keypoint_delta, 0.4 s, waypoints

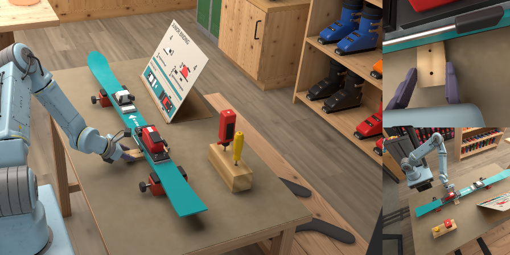R -161 1047 1399, 73 60 33, 41 0 -91, 49. Base. Camera 1069, 3 55 84, 100 -5 0

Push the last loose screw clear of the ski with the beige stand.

R488500495503500491496500507 B500500500
